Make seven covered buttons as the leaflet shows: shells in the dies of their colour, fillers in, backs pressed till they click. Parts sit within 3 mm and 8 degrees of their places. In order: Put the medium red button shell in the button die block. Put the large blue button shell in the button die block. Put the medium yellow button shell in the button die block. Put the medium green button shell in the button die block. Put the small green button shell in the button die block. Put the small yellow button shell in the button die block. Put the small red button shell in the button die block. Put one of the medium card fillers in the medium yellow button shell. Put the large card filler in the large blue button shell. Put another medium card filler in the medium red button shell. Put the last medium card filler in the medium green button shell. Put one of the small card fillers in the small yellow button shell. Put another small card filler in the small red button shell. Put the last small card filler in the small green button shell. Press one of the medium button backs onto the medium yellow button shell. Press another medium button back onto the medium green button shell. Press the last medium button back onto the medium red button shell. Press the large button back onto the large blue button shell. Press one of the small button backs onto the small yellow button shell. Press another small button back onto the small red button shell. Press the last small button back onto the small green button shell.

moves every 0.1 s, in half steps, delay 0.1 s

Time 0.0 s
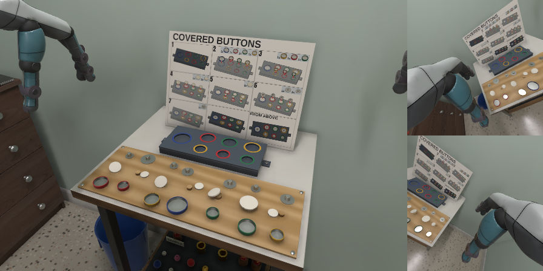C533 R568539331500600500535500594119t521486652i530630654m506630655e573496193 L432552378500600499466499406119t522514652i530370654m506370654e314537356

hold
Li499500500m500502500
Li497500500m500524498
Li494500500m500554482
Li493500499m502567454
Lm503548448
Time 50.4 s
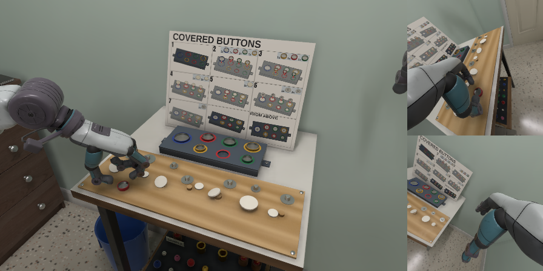C533 R568539331499600500535500594119t521486652i530630654m506630655e573496193 L449615381505600500402505478020t524470633i525414635m508445593e309566354

L500502500
hold
hold
hold
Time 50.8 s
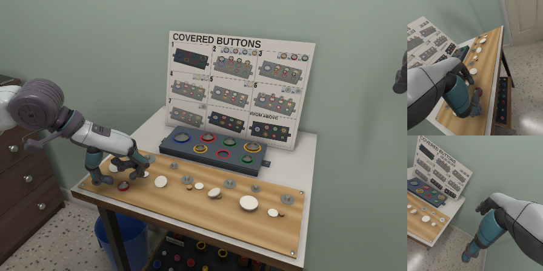C533 R568539331500600500535500594119t521486652i530630654m506630655e573496193 L449616381505600500402505478020t524470633i525414635m508445593e309567354

L500508500t500496500i500503500
L500516500t500495500i501505500
L500518500
L500512500t500497500i501505500
L500508500i500504501
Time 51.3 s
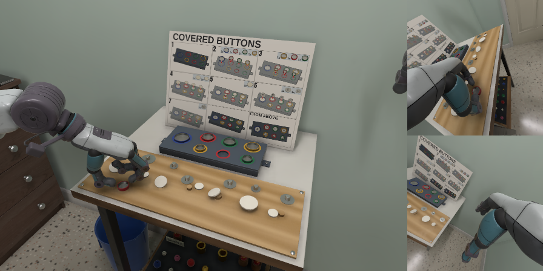C533 R568539331500600500535500594119t521486652i530630654m506630655e573496193 L449618381505600500402505478014t524466633i526418635m508445593e309568354

Li500504501
Lt500498500i500505500
Lt500497500i500500499
Lt500500499i500502499
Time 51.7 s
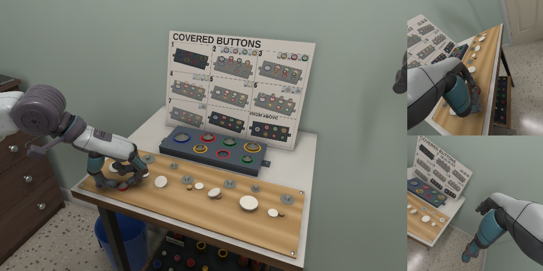C533 R568539331500600500535500594119t521486652i530630654m506630655e573496193 L449619381505600500402505478010t524464634i526422636m508445593e309568354

Lt500498498i500503498m501500497
L502498501i501505498m501501496
L500486500t501496499
L500470500m500500496
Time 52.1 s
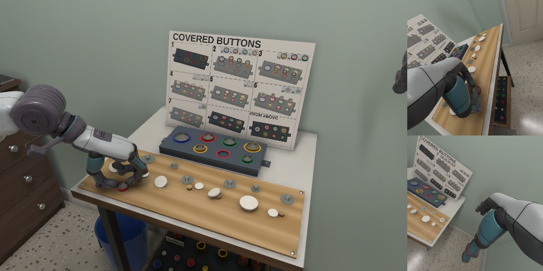C533 R568539331500600500535500594119t521486652i530630654m506630655e573496193 L449619381505600500402505478010t524464633i526423635m509446590e309568354

L509450504500502500500m500500496
L524440510500504500500m500500496e529474519
L555450524500506500500t500496498m500500496e555474534
L585472536
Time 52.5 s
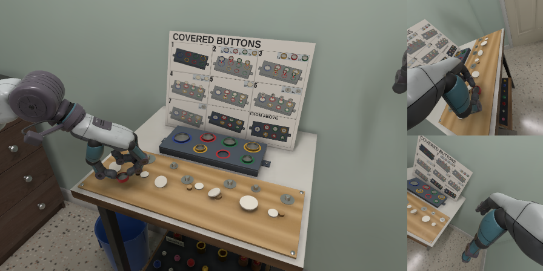C533 R568539331500600500535500594119t521486652i530630654m506630655e573496193 L452609382505600500402505480010t524464633i526423635m509446585e314563358

L601492543500504500500m500500496
L605498545500504500500
L603500544500504500500m500500497
L606498543503504499500e606496532
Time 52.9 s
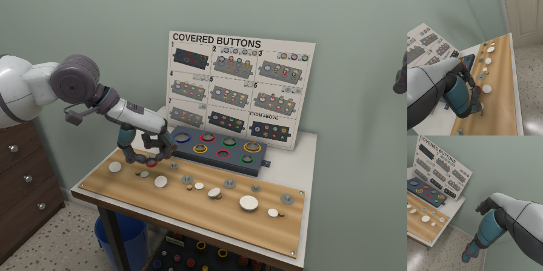C533 R568539331500600500535500594119t521486652i530630654m506630655e573496193 L473607391505600499401505483010t524464633i526423635m509446581e336564367

L605500545503504499500m500499498
L605500545503504499500
L603504544
L601504543503504499500
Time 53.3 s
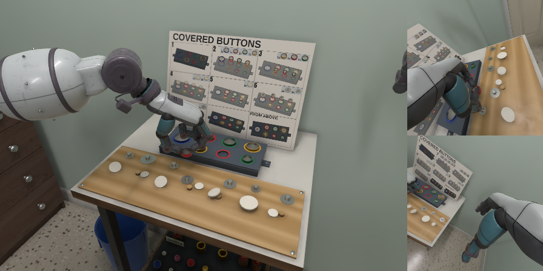C533 R568539331500600500535500594119t521486652i530630654m506630655e573496193 L494606400505600499401505487010t524464633i526423635m509445579e359564372

L590510539e600504506
L574518531501504498500e580502501
L548524520e553512499
L523528512503502499500e525516498
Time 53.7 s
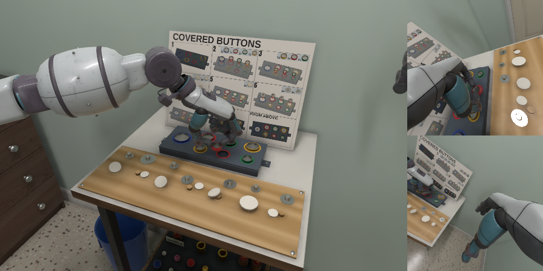C533 R568539331500600500535500594119t521486652i530630654m506630655e573496193 L511609407505600499401505490010t524464633i526423635m509445579e376565372

L507522505
L501512503
hold
L501502498
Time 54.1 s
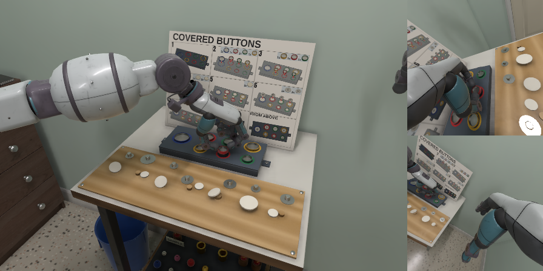C533 R568539331500600500535500594119t521486652i530630654m506630655e573496193 L513612408505600500401505490010t524464633i526423635m509445579e377567372

hold
hold
hold
L501504503
L500510504
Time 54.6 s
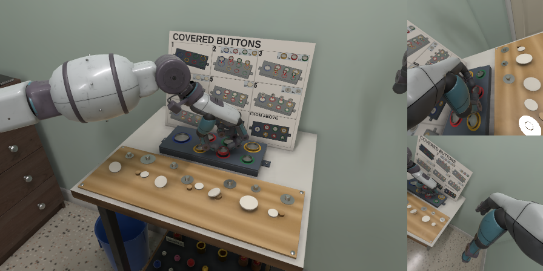C533 R568539331500600500535500594119t521486652i530630654m506630655e573496193 L513613408505600500401505490010t524464633i526423635m509445579e377567372

L501512503
L500512500
L500510500
L500508500
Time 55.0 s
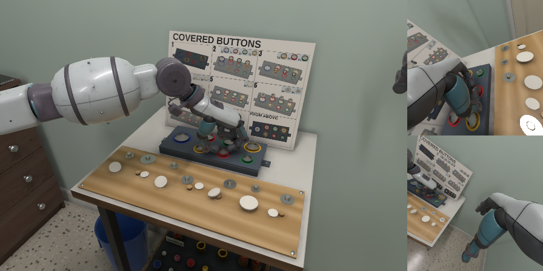C533 R568539331500600500535500594119t521486652i530630654m506630655e573496193 L513615408505600500401505490010t524464633i526423635m509445579e377569372

hold
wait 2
L500500500500498500500t500498499i500502499
L498498499498494499500t500500501i500501500
L498490499495488496500t500501500i500499500
